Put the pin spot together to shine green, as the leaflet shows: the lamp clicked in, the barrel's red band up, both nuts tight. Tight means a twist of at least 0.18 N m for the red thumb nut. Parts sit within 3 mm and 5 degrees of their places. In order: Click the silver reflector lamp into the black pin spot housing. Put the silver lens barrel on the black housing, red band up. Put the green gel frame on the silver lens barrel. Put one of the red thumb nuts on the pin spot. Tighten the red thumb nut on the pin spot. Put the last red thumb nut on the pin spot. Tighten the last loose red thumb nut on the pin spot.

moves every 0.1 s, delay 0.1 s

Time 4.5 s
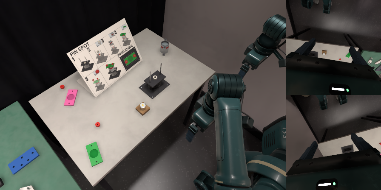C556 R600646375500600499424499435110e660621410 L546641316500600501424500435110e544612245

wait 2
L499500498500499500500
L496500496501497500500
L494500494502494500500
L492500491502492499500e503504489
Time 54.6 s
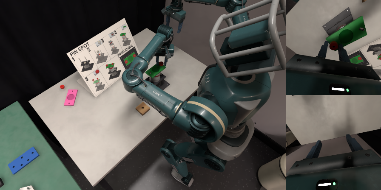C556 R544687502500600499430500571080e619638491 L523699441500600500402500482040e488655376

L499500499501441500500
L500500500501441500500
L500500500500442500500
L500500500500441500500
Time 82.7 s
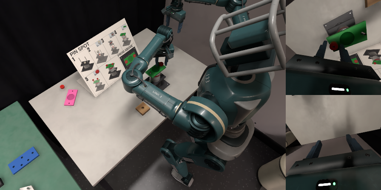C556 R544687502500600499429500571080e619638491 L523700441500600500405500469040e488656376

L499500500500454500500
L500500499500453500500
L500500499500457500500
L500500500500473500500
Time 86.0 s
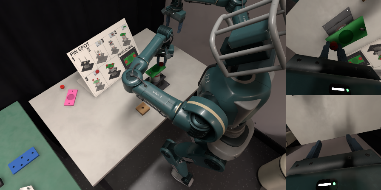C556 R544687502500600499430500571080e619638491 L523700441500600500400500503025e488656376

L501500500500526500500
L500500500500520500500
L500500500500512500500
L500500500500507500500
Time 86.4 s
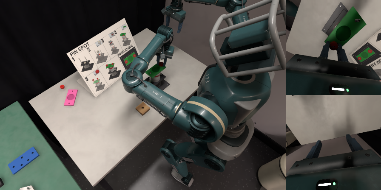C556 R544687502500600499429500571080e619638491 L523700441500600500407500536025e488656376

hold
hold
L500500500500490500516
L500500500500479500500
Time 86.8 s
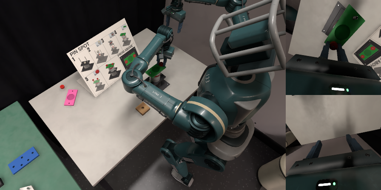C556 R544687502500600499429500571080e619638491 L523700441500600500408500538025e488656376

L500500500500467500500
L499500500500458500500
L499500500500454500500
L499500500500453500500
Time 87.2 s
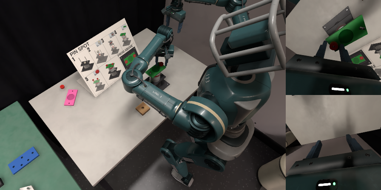C556 R544687502500600499429500571080e619638491 L523700441500600500401500487040e488656376

L500500500500453500500
L500500500500453500500
L499500500500453500500
L499500499500456500500
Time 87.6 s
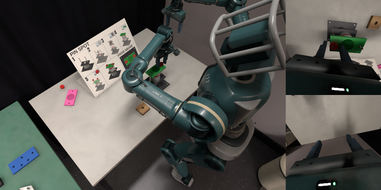C556 R544687502500600499429500571080e619638491 L523700441500600500433500426040e488655376

L500500499500472500500
L501500500500490500500
hold
L500500500
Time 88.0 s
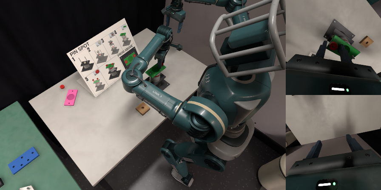C556 R544687502500600499429500571080e619638491 L523700441500600500461500408040e488655375

L500500500500500500460
hold
L500500500
hold
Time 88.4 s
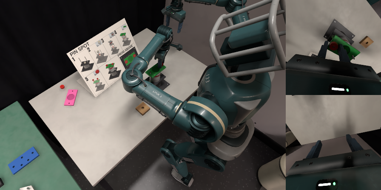C556 R544687502500600499429500571080e619638491 L523700440500600500461500408026e488655375

hold
hold
L500500500500504500500
L500500501500522500500
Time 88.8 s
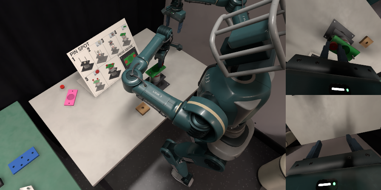C556 R544687502500600499429500571080e619638491 L523700440500600500459500409024e488655375

L500500501500540500500
L500500501500540500500
L501500500500531500500
L501500500500519500500
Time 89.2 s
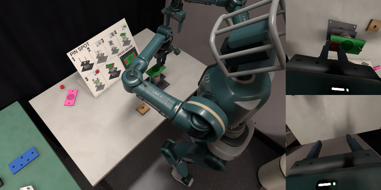C556 R544687502500600499429500571080e619638491 L523700441500600500420500440025e488656376

L500500500500510500500
hold
hold
hold
L500500500500521500500
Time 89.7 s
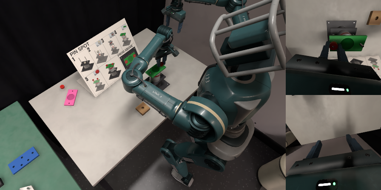C556 R544687502500600499429500571080e619638491 L523700441500600500415500447025e488656376

L501500500500539500500
L501500500500538500500
L500500500500528500500
L500500500500517500500
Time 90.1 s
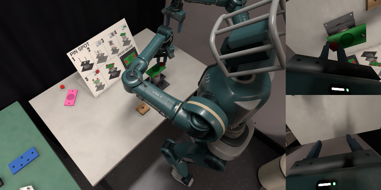C556 R544687502500600499429500571080e619638491 L523700441500600500401500489024e488656376

L500500500500510500500
hold
hold
L500500500500514500500
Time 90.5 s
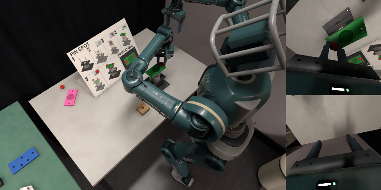C556 R544687502500600499429500571080e619638491 L523700441500600500400500501024e488656376

L500500500500526500500
L500500500500526500500
L500500500499519500500
L500500500500513500500
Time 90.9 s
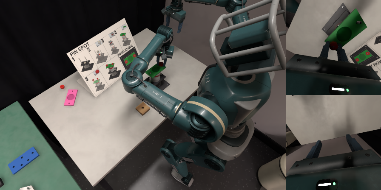C556 R544687502500600499429500571080e619638491 L523700441500600500405500530025e488656376

L500500500500507500500
L500500500500503500500
hold
hold
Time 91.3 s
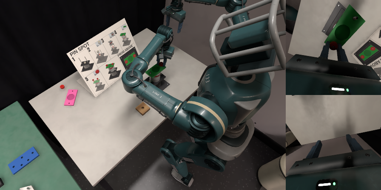C556 R544687502500600499429500571080e619638491 L523700441500600500408500539024e488656376

L500500500500491500516
L500500500500479500500
L499500500500467500500
L499500500500459500500
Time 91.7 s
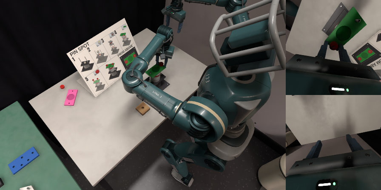C556 R544687502500600499429500571080e619638491 L523700441500600500402500519040e488656376

L499500500500454500500
L500500500500453500500
L500500500500453501500
L500500500500454501500
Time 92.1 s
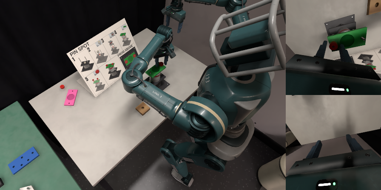C556 R544687502500600499429500571080e619638491 L523700441500600500408500461040e488656376

L500500500500453500500
L499500499500455500500
L499500499500472500500
hold
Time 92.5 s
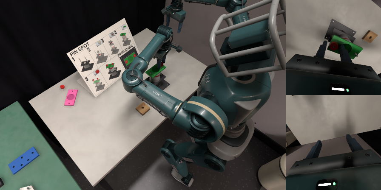C556 R544687502500600499429500571080e619638491 L523700440500600500458500409040e488655375

hold
L500500500500500500500
hold
L500500500500500500460
hold
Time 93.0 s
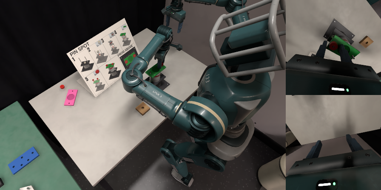C556 R544687502500600499429500571080e619638491 L523700440500600500461500408040e488655375

hold
hold
hold
hold
L500500500500504500500
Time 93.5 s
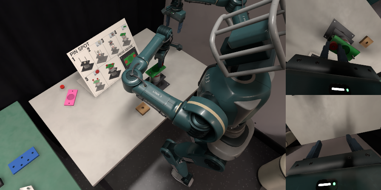C556 R544687502500600499429500571080e619638491 L523700440500600500461500408024e488655375

L500500500500522500500
L501500501500540500500
L501500500500540500500
L501500500500530500500
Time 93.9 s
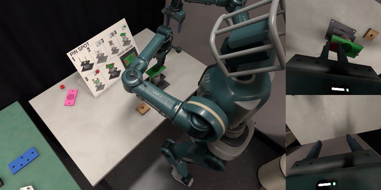C556 R544687502500600499429500571080e619638491 L523700441500600500430500428025e488656376

L500500500500519500500
L500500501500510500500
hold
hold
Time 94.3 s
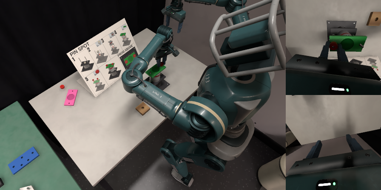C556 R544686502500600499429500571080e619638491 L523700441500600500415500447025e488656376

L500500500500521500500
L500500500500540500500
L501500500500539500500
L500500500500528500500
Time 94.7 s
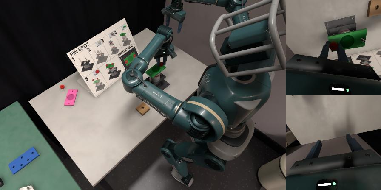C556 R544687502500600499430500571080e619638491 L523700441500600500402500480024e488656376

L500500501500517500500
L500500500500510500500
L500500500500505500500
hold
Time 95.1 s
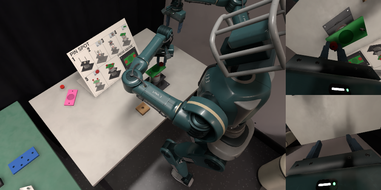C556 R544687502500600499429500571080e619638491 L523700441500600500400500501024e488656376

hold
L500500500500514500500
L500500500500525500500
L500500500500525500500
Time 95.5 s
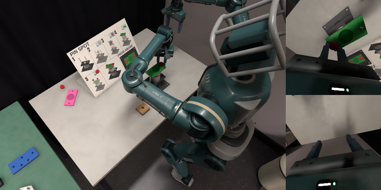C556 R544687502500600499429500571080e619638491 L523700441500600500401500514025e488656376

L500500500500519500500
L500500500500512500500
L500500500500507500500
hold
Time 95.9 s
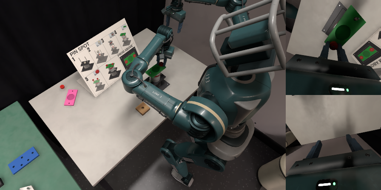C556 R544687502500600499429500571080e619638491 L523700441500600500407500537025e488657376

hold
L500500500500491500515
L499500500500480500500
L499500500500467500500
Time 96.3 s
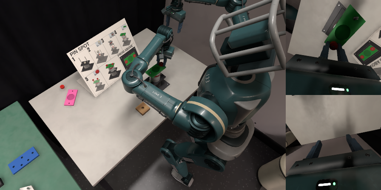C556 R544687502500600499429500571080e619638491 L523700441500600500405500530032e488656376

L500500500500458500500
L500500500500454500500
L500500500500453500500
L499500500500453500500
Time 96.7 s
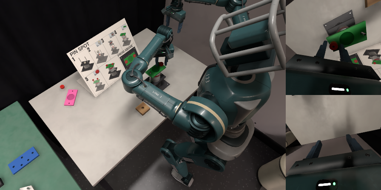C556 R544687502500600499429500571080e619638491 L523700441500600500405500470039e488656376

L499500499500453500500
L499500499500453500500
L500500500500457500500
L500500500500473500500
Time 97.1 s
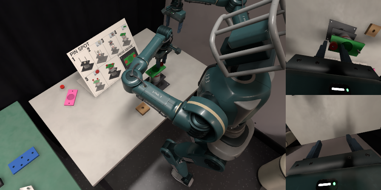C556 R544687502500600499429500571080e619638491 L523700441500600500446500416039e487655375

L500500500500489500500
hold
hold
L500500500500501500460
